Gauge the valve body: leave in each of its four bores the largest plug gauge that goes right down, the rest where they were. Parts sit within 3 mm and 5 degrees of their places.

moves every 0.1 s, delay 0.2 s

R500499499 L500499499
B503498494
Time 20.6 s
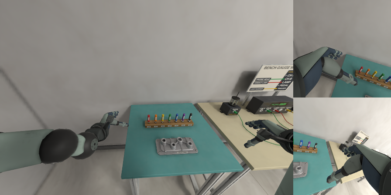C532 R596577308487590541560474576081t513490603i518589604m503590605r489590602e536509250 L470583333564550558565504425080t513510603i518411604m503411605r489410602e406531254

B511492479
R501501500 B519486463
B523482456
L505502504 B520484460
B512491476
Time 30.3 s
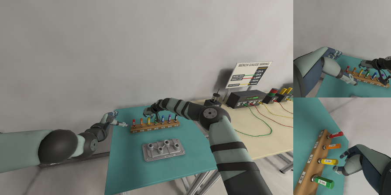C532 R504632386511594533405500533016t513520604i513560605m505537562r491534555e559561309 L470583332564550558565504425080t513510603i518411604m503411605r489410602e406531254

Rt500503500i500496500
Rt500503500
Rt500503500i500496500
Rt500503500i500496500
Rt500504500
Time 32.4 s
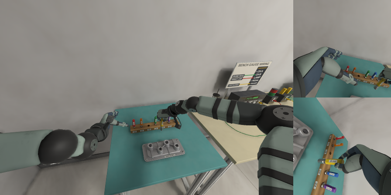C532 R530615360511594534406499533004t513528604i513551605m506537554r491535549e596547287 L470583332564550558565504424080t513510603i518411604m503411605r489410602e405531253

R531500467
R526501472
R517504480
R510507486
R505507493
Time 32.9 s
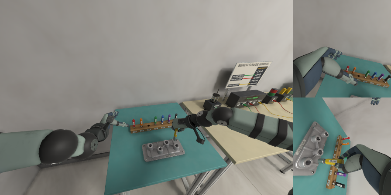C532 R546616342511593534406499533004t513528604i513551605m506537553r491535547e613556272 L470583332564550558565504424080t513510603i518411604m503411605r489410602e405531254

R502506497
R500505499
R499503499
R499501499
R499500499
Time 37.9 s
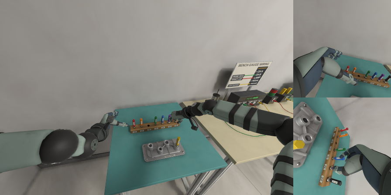C532 R547619371511594533406500533019t512518604i513561605m506536561r491534555e597552289 L470583332564550558566504425080t513510603i518411604m503411605r489410602e406531254

R498499547i499501500
R498505538501500499500
R499511526
R500515513
R501516503
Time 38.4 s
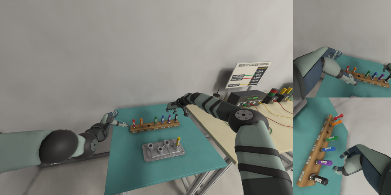C532 R546622393512594533406500533019t512517604i512561605m506537562r491534555e579559304 L470583332564550558566504425080t513510603i518411604m503411605r489410602e406531253

R500510499
R500506498500500500500
hold
hold
hold
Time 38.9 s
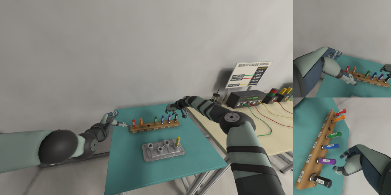C532 R546628395512594533406500533019t512517604i512562605m506537562r491534555e577563305 L470583332564550558565504425080t513510603i518411604m503411605r489410602e406531254

hold
R500510498t500501500i500499500
R499521499t500505500i500496500
R499519499
R499509499i500496500
R500502498t500504500i500496500
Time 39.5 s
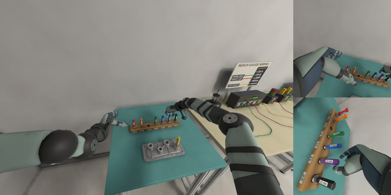C532 R546634395512594533406500533016t513520604i512560605m506537562r491534555e577566306 L470583332564550558565504425080t513510603i518411604m503411605r489410602e406531254

Ri500496500
Rt500504500i500496500
Rt500504500i501496500
Rt500504500i501496500
Rt500504500i501496500
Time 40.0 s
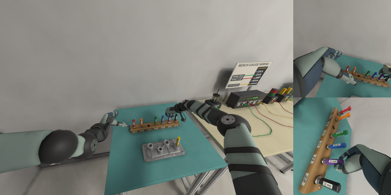C532 R546635395512594533406500533008t513525604i513554605m506537562r491534555e577567306 L470583332564550558565504425080t513510603i518411604m503411605r489410602e406531254

R499498499t500503499i500497499
R500492499t501509497i501491497m500500498r500500498
R500484498t501515494i502485494m500500497
R500473498t502516494i503485494r500500497
R499466496t502516494i503484494m500500497
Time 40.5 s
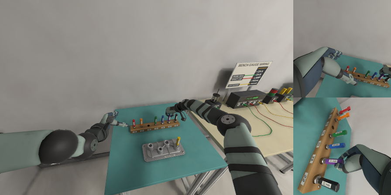C532 R546632395512594533406500533005t513527604i513552605m506537560r491534554e577565306 L470583332564550558565504425080t513510603i518411604m503411605r489410602e406531253

R496462487t501516495r500500498e506480492
R493464475m500500497r500500498
R490477462r500500498
R488491452
R486499447t502516494m500500498r500501498
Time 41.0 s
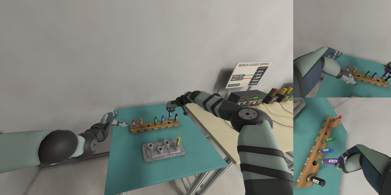C532 R544616386512593534406500533004t513528604i514551605m506537556r491534551e585553298 L470583332564550558565504424080t513510603i518411604m503411605r489410602e406531253

R485500446
R485500448499500500500
R486500451m500500498r500501498e519500483
R488500456
R490501464
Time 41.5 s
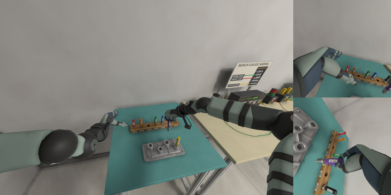C532 R536615358512593534406500533004t513528604i514552605m506537554r491535549e599549286 L470583332564550558565504424080t513510603i518411604m503411605r489410602e405531254

R492503474
R495506483
R498507492
R499507497
R499506498
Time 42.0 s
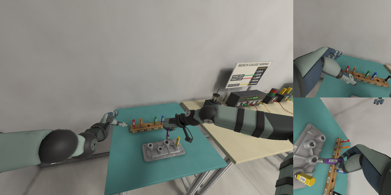C532 R533618347512594533406500533004t513528604i514552605m506537553r491536547e602549283 L470583332564550558565504425080t513510603i518411604m503411605r489410602e405531254

R499504498
hold
R500500499
hold
Rt503515494m500501500
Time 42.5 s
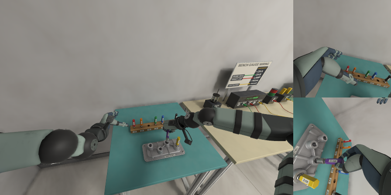C532 R533620346512594533406500533004t513528604i514552605m506537553r491536547e602550283 L470583332564550558566504425080t513510603i518411604m503411605r489410602e406531254

hold
hold
R499504499
R499510499501500501500
R499510499
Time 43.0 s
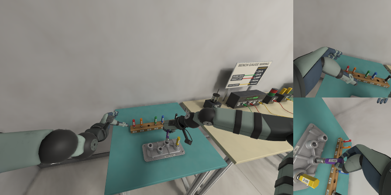C532 R533621347512594533406500533004t514528604i514552605m506538553r491536547e602550284 L470583332564550558565504425080t513510603i518411604m503411605r489410602e406531254

R499507499
R499505499
R500505499
R500503499
hold
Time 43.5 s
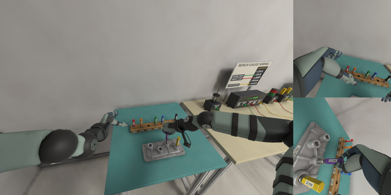C532 R533626347511594534406499533004t514528604i514552605m506538553r491536547e602553285 L470583332564550558566504425080t513510603i518411604m503411605r489410602e406531254

hold
hold
R500503498500500501500
R501508498
R501510498501500501500
R500507498
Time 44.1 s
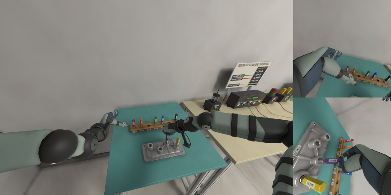C532 R533628347510594534406498533004t514528604i514552605m506538553r491536547e603554285 L470583332564550558565504425080t513510603i518411604m503411605r489410602e406531254

R500505498
R500503499
hold
hold
hold
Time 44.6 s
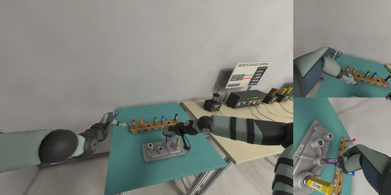C532 R533631347509593535406497533004t514528604i514552605m506538553r491536547e603555286 L470583332564550558565504425080t513510603i518411604m503411605r489410602e405531254

Rt501511497i501488496
R499499499t500504499i500496499
Rt500499500i500501500
R500497499
R500489499t501500500i501501500
R499479500t500499500
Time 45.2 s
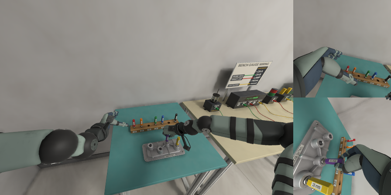C532 R533631347509593534406497533007t513526604i513553605m506538553r491536547e603555286 L470583332564550558565504425080t513510603i518411604m503411605r489410602e405531254

R496472506t500497500i500503500
R493472516t500492500i500507500m500499503r500499502
R488482531t499492500i499507500m500500505r500499504
R483493545r500499504
R481499551499500499500m499500505r500499505e460502532
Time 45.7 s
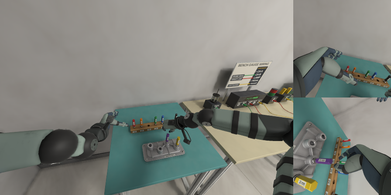C532 R531620352509593535406497533014t514522604i514558605m506537554r491535548e598549288 L470583332564550558566504425080t513510603i518411604m503411605r489410602e405531254

R480499551m499499504r500499504
R481499549m500499504r500499504
R483499546501500499500
R486504538
R489511528
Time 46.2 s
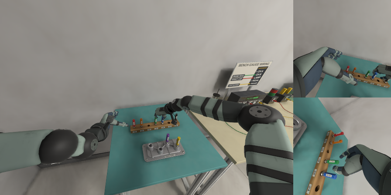C532 R522619379510594533406499533019t513517604i513561605m505537561r491534555e575552302 L470583332564550558566504425080t513510603i518411604m503411605r489410602e406531253

R495517514
R499517504500500500500
R502512499
R501506498
hold
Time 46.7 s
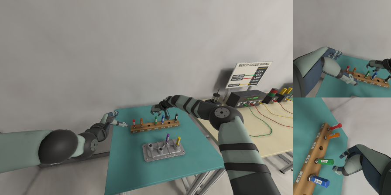C532 R518627389511594532406500533019t513517604i513561605m506537562r491533556e567559307 L470583332564550558565504425080t513510603i518411604m503411605r489410602e406531253

hold
hold
R500512498t500503500i500497500
R500522498t500504500i500496500
R501519498i500496500
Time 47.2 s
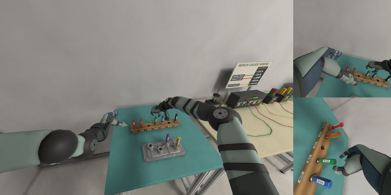C532 R518629389511594533406500533019t513518604i513561605m506537562r491533556e567560308 L470583332564550558565504425080t513510603i518411604m503411605r489410602e406531254

R500508499t499503500i499496500
R500503499t499503500i499496500
Rt500503500i500495500
Rt500503500i501495500
Rt500503500i501495500
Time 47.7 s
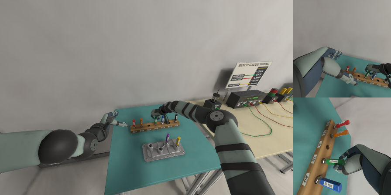C532 R518635389511594533406500533010t513523604i513554605m506537562r491533556e567563308 L470583332564550558566504425080t513510603i518411604m503411605r489410602e406531253

Rt500503500i501495500
R500499498t500499500i500499500
Rt501505499i501493498r500500499
R500498498t501512496i502488495m500500497r500500498
R500492499t502517494i503484493r500500497
R500483499
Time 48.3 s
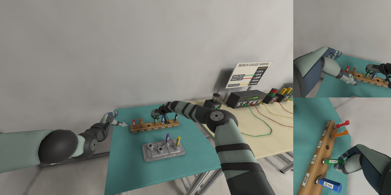C532 R518635389511594533406500533007t513524604i513550605m506537562r491533555e567563308 L470583332564550558565504425080t513510603i518411604m503411605r489410602e406531253

R500473498t501517495i502485494m500500497r500500498
R500467496t501516495r500500498e501487496
R498462488m500500497r500500498
R495464476t502516495m500500497r500500498
R491477462
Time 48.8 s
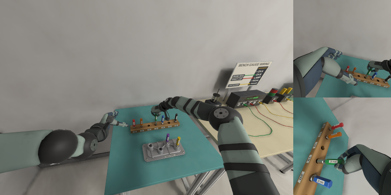C532 R518625389511594533406500533005t513526604i515549605m506537558r491534552e567558307 L470583332564550558565504425080t513510603i518411604m503411605r489410602e406531253

R488491452m500500498r500501498
R487499447
R487500446t503516495m500501498r500501498e517490488
R487500448e513493490
R488499450e509492491
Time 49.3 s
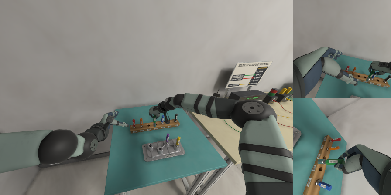C532 R512616366511594533406500533005t512526604i514550605m506537554r491534549e579545297 L470583332564550558565504424080t513510603i518411604m503411605r489410602e406531254

R490500457r500501499e504493493
R491501464e501494495
R493504474e498498499
R495506483
R498508491
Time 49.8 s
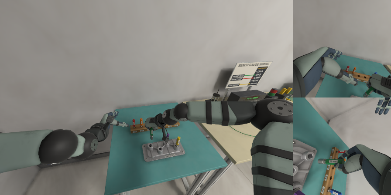C532 R507616344511594533406499533005t513526604i514550605m506538553r491536547e583542294 L470583332564550558565504425080t513510603i518411604m503411605r489410602e406531254

R500507497
R500505499
R500504499
hold
R500500499
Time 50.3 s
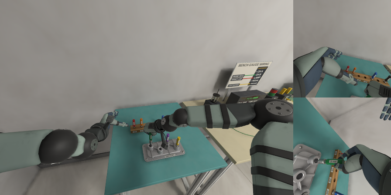C532 R506620340511594533406500533005t513526604i514550605m506538553r491536547e582543295 L470583332564550558566504425080t513510603i518411604m503411605r489410602e406531254

hold
hold
hold
hold
R501500499
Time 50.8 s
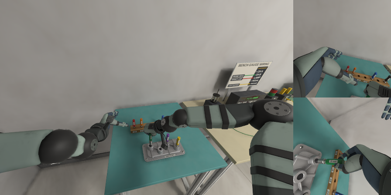C532 R506621341511594533406500533005t513526604i514550605m506538553r491536547e582543295 L470583332564550558565504425080t513510603i518411604m503411605r489410602e406531254

hold
hold
hold
R499504498
R498509498
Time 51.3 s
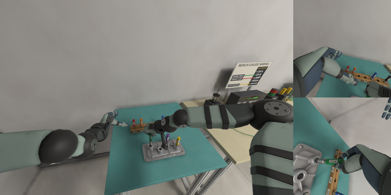C532 R506621341511594533406500533005t513526604i514550605m506538553r491536547e582543295 L470583332564550558565504425080t513510603i518411604m503411605r489410602e406531254

R498510498
R499507499
R500506499
R500505499
R500503499
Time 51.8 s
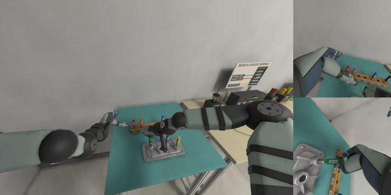C532 R505626341511594533406500533005t513526604i514550605m506538553r491536547e581545297 L470583332564550558566504425080t513510603i518411604m503411605r489410602e406531254

hold
Rt504516495r500501499
hold
R500500498
R501504498501502500500
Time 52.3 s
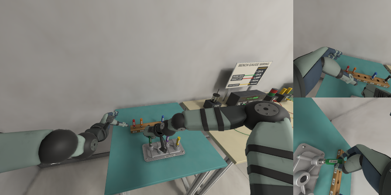C532 R505627341511594533406500533005t514526604i514550605m506538553r491536547e581546297 L470583332564550558565504425080t513510603i518411604m503411605r489410602e406531254

R501508498501503501500
R500509498500503501500
R500507499
R500505499t501516495
R500503499501500500500
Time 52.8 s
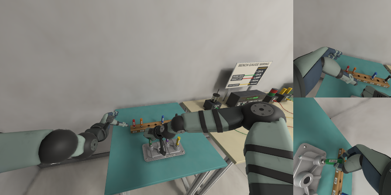C532 R506631340512594532407499536005t515526604i514550605m506538553r491537546e580548298 L470583332564550558565504425080t513510603i518411604m503411605r489410602e406531254

hold
hold
hold
Rt501512496i501488496
R500499499t500504499i500496499
Rt500499500i500501500
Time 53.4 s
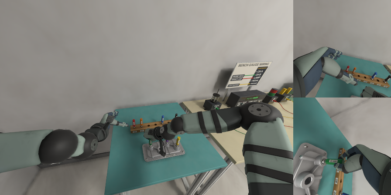C532 R506631341512594533407499536005t514526604i514550605m506538553r491537546e580548299 L470583332564550558565504425080t513510603i518411604m503411605r489410602e406531254

R500497499
R500490499t500499500
R499481499i500501500
R497472502t500497500i500503500
R493469508t500493500i500508500m500499503r500499502e495489496
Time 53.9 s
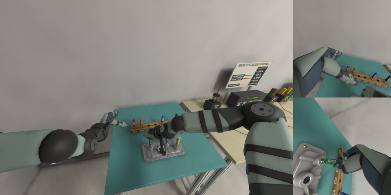C532 R506627340511594533407498536009t514524604i514552606m506538553r491537546e581546297 L470583332564550558565504425080t513510603i518411604m503411605r489410602e406531254

R483480521t499493500i499509500m500500505r500499504
R474493534m500500505r500499504
R469499541500499499500t499498500m499500505r500499505
R468499542m499499504r500499504
R469499540501498500500m500499504r500499504
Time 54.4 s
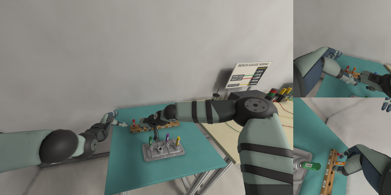C532 R495619354512594533407499536020t513517604i513561606m506537558r491535551e569544300 L470583332564550558566504425080t513510603i518411604m503411605r489410602e406531254

R470498538m500500502r500499503
R471498538502499500500
R473500536m500500501
R479507529501499500500
R486514519
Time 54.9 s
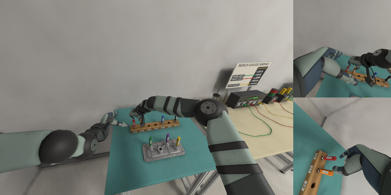C532 R479620375512593534406500534020t513517605i513562606m505537562r491534555e546552306 L470583332564550558566504425080t513510603i518411604m503411605r489410602e406531254

R494517509
R499515502501500500500
R502510499
R502506498
R501503499
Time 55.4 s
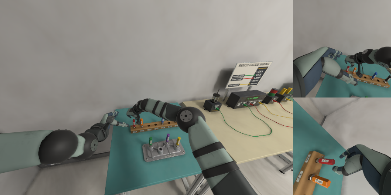C532 R475627381512593534406500533020t513517605i513562606m505536562r491534555e538560308 L470583332564550558566504425080t513510603i518411604m503411605r489410602e406531253

hold
hold
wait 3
R502498498
hold
hold
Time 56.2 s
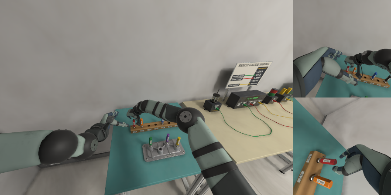C532 R475628381512593535406500533020t513517605i513562606m505536562r491534555e539560308 L470583332564550558565504425080t513510603i518411604m503411605r489410602e406531254

hold
R501510499500505500500t500504500i500496500
R501519499500509500500t500505500i500494500e494516503
R500517498500507500500t500505500
R501508499t500504500i500494500
